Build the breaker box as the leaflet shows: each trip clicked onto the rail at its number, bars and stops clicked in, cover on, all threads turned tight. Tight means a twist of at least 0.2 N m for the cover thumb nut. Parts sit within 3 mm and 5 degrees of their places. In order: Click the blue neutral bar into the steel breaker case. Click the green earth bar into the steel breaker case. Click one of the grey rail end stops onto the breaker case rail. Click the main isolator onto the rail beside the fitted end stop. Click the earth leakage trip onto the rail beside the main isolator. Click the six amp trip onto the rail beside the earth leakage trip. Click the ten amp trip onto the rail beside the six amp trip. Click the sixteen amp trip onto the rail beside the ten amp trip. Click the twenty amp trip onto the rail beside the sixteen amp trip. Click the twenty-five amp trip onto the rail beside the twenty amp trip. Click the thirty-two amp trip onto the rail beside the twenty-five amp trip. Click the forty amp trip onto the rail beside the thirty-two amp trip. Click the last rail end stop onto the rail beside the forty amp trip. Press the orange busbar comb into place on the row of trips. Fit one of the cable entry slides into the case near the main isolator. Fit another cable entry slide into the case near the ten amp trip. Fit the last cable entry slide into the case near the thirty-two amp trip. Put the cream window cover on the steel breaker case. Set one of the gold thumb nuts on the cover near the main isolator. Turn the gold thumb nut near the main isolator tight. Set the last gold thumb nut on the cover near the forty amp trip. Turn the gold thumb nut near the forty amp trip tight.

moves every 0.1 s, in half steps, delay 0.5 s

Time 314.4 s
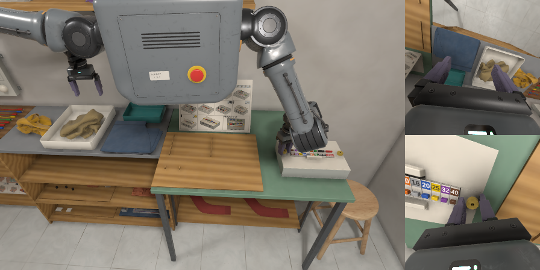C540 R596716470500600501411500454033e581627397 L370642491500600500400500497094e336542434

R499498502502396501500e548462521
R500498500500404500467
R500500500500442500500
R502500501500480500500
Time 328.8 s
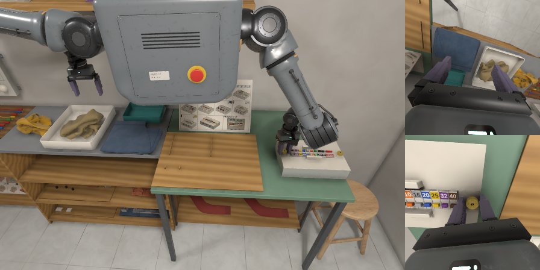C540 R596717470500600500403500474033e589622398 L370642491500600500400500497094e336542434

R500500500502398501500
R498500499500398500500
R502498501500404500467
R502500501500440500500
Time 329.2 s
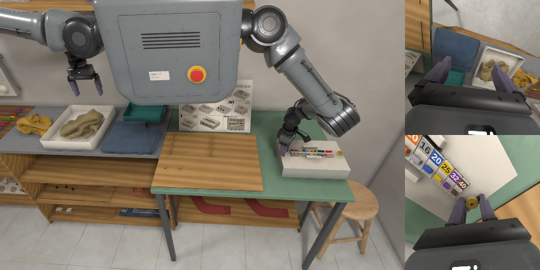C540 R596717470500600500450500413033e602613402 L370642491500600500400500497094e336542434

R500500500
hold
hold
hold
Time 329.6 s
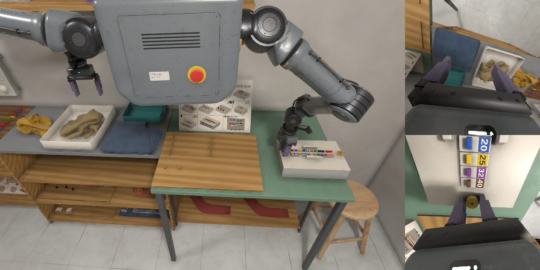C540 R596717470500600500526500403033e611605409 L370642491500600500400500497094e337543434

R500500500500506500500
R500500500500542500500
R500500500500580500500e471530468
R500500500500598500500
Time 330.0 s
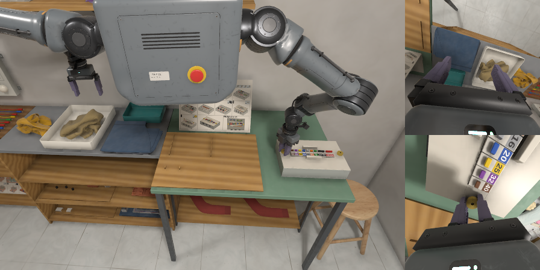C540 R596717470500600500550500413024e613602412 L370642491500600500400500497094e337543434

R500500500500600500500
R500500500500600500500
R500500500500600500500
R500500500500600500500
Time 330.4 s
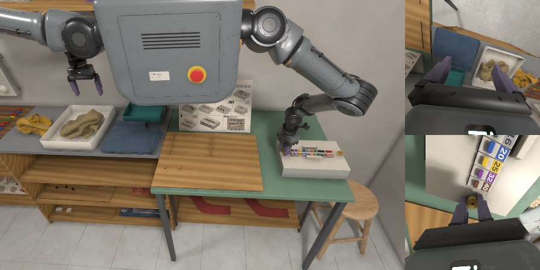C540 R596717470500600500538500408024e612603410 L370642491500600500400500497094e337543434

R500500500500600500500e442542477
R500500500500600500500
R500500500502600501500
R500500500502600501500
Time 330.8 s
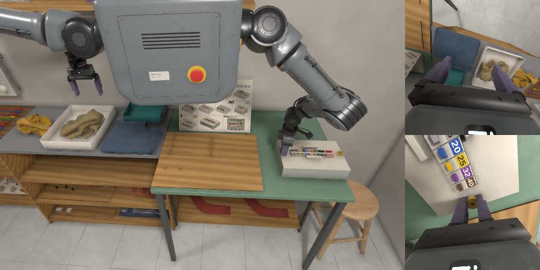C540 R596717470500600500465500406024e604611403 L370642491500600500400500497094e337543434

R500500500499600502500
R500500500499600502500
R500500500500600500500
R500500500500600500500
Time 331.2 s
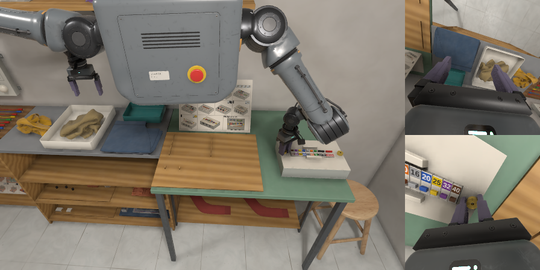C540 R596717470500600500410500457024e592620399 L370642491500600500400500497094e336542434

R500500500502600501500
R500500500502600501500
R500500500502600501500
R500500500502600501500
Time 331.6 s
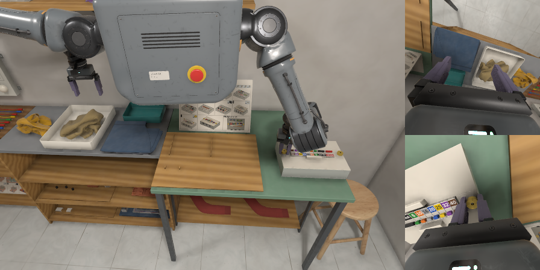C540 R596717470500600501405500532024e579628398 L370642491500600500400500497094e336542434

R500500500501600503500
R500500500502600501500
R500500500500600500500
R500500500500600500500
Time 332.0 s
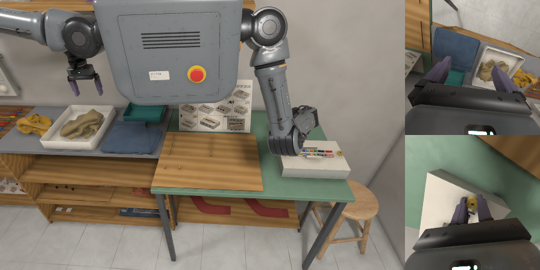C540 R596717470501600500454500589024e563635400 L370642491500600500400500497094e336542434

R500500500500600500500
R500500500502600501500e461502517
R500500500502594501500
R500500500500558500500
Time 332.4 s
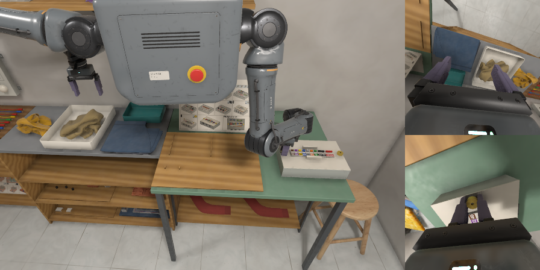C540 R596717470500600500527500596024e546640406 L370642491500600500400500497094e336542434

R500500500500520500500
hold
hold
R500500500500500500510
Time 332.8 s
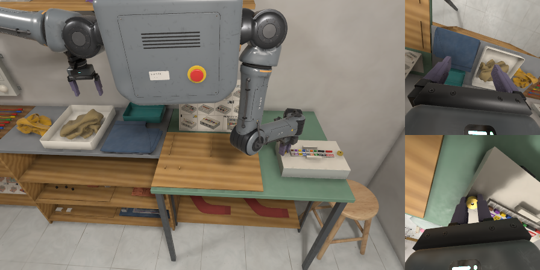C540 R596717470500600500586500551024e536640410 L370642491500600500400500497094e336543434

R500500500500500500509
hold
hold
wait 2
R500500500500476500500
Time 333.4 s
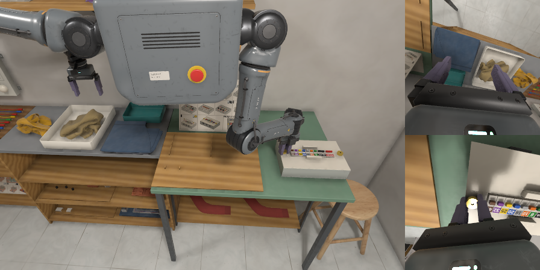C540 R596717470500600500596500527024e533640411 L370642491500600500400500497094e337542434

R500500500500434500500
R502500501500406500500e537500487
R502500501500398500500
R501500498500398500500
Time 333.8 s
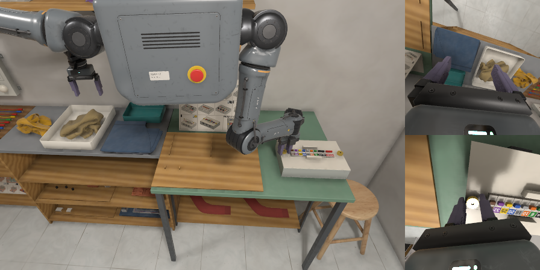C540 R596717469500600500596500527033e533640411 L370642491500600500400500497094e336542434

R500500500502398501500e556496480
R500500500500398500500
R503500499500398500500
R500500500499398502500
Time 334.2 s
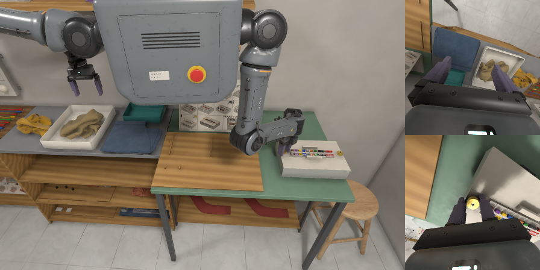C540 R596717470500600500577500564033e537640409 L370642491500600500400500497094e336542434

R500500500499398502500
R500500500500398500500e585468476
R501500498500398500500
R500500500502422501467
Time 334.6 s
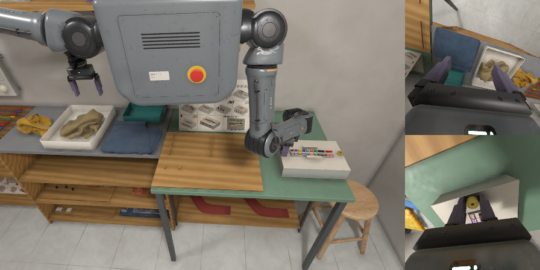C540 R596717470501600501509499600033e550639404 L370642491500600500400500497094e336543434

R499500502501462503500
hold
R500500500
hold
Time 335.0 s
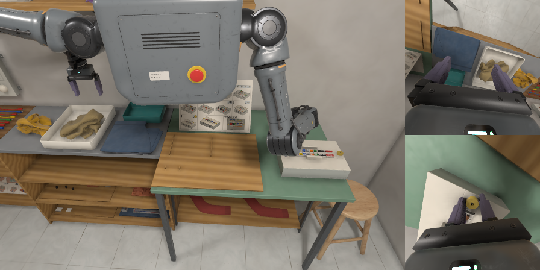C540 R596717470500600500436500577033e567634399 L370642491500600500400500497094e337542434

hold
hold
hold
R500500500500542500500
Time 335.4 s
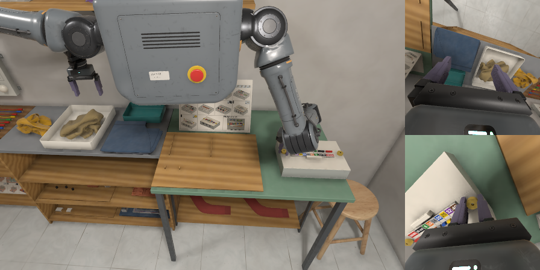C540 R596717470499600500413499548025e575630398 L370642491500600500400500497094e336542434

R502500501500582500500
R502500501500598500500
R502500501500592500500
R500500500500558500500
R500500500500524500500
hold
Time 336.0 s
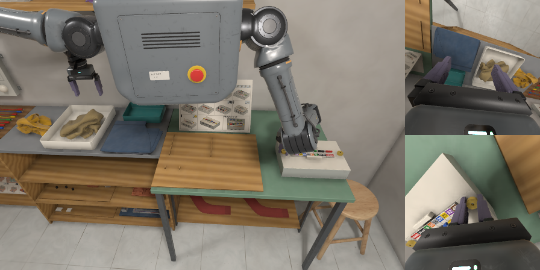C540 R596717470500600501419499559024e573631398 L370642491500600500400500497094e336542434

hold
R500500500500502500510
R500500500500502500509
hold
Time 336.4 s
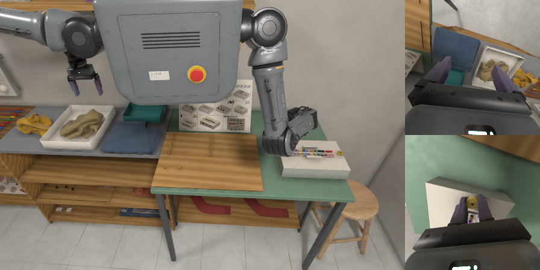C540 R596717470500600500466500594026e560636401 L370642491500600500400500497094e336542434

hold
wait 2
R500500500500500500500
hold
hold
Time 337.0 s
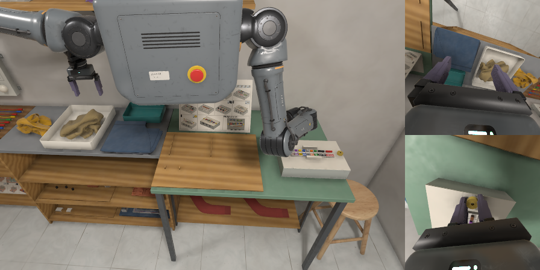C540 R596717470500600500468500595027e559637402 L370642491500600500400500497094e336542434

R500474500
R501448503e488512525
R506446507503500499500e563484494
R505454503e635446462
R502460492497500501500e643430464
R494464493e612436483
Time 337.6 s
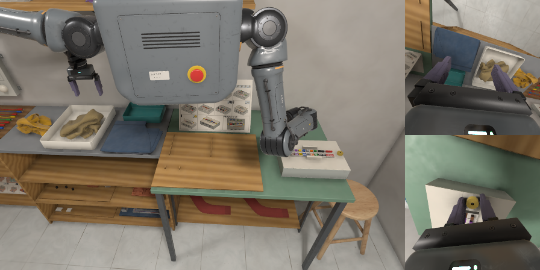C540 R596716469500600500468500595035e559637402 L370642491500600500400500497094e336542434

R495464497e586444492
R498460499e576446499
R500456500e572444503
R500470500e547460504
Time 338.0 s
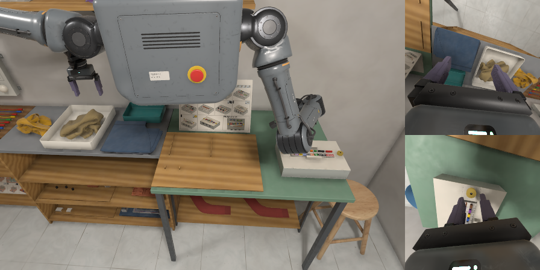C540 R597705470502600501468499595035e571632400 L371642491500600500400500497094e336543434

R500488500
R498498499499500502500
hold
hold
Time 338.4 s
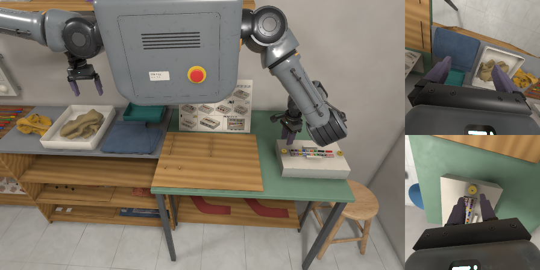C540 R596697470501600501469499595035e592620397 L370642491500600500400500497094e336543434

hold
hold
hold
hold
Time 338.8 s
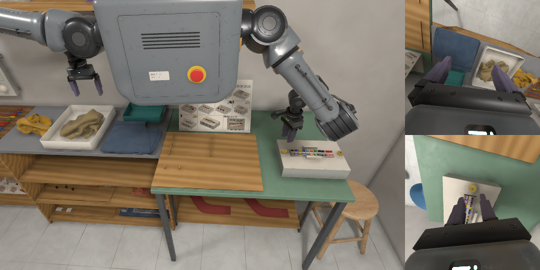C540 R596694470500600501469499595035e598614397 L370642491500600500400500497094e336543434

hold
hold
hold
hold
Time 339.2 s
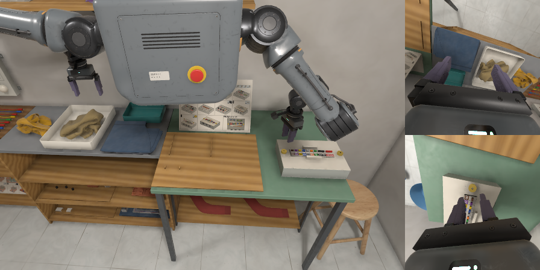C540 R596694470500600501469500595035e598615398 L370642491500600500400500497094e336543434

hold
hold
hold
hold
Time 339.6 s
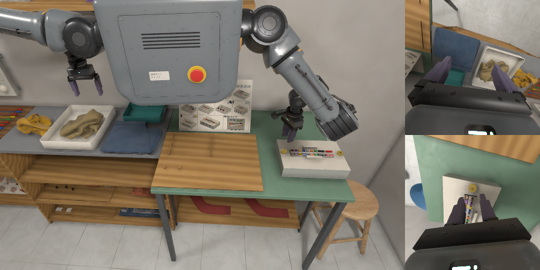C540 R596694470500600501469500595035e598615398 L370642491500600500400500497094e336543434

done
